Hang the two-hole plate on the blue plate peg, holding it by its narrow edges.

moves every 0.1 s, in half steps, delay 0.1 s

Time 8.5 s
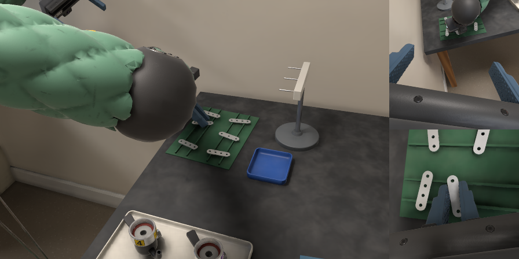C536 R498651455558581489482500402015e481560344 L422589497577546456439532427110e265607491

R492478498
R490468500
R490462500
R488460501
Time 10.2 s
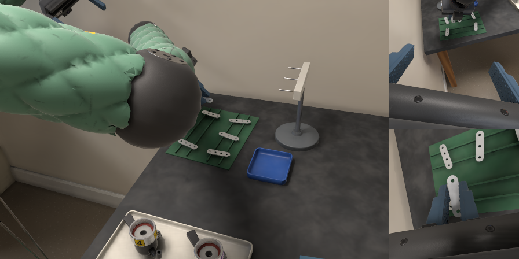C536 R498633456561579493459524412015e482559339 L422589497577546456439532427110e265607491

R531474503551554482500
R530478501551552482500
R530480501552552484500
R532482500552552484500
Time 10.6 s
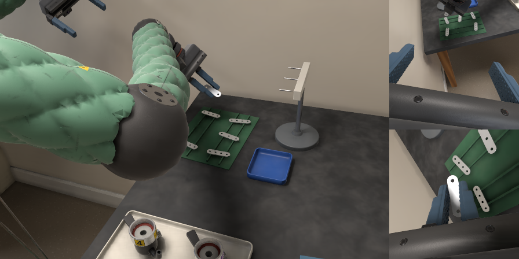C536 R506628457569573496434560454015e478568335 L422589497577546456439532427110e265607491

R533482499552554484500
R532484497552554484500e471540511
R530484498550554485500
R533484499550552485500
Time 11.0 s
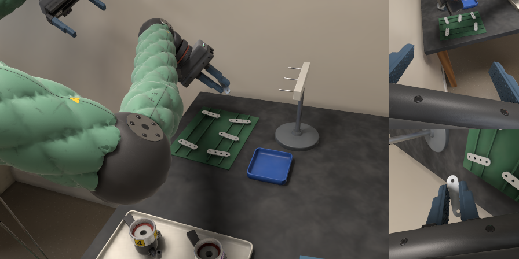C536 R513625457575566494434575507015e471577334 L422589497577546456439532427110e265607491

R533486499551552482500
R534488496551552482500
R532488497550552485500e468532532
R534488496552554484500e469528536
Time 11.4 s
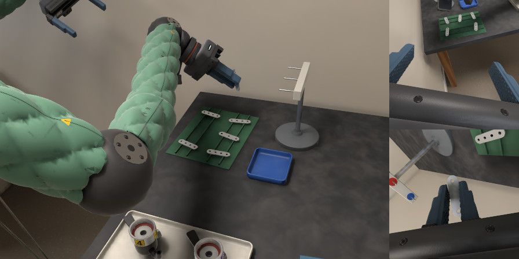C536 R520623457578561488455569557015e464586337 L422589497577546456439532427110e265607491

R535488495552554484500
R537490494550552485500
R540490494550552485500
R541490496549552483500
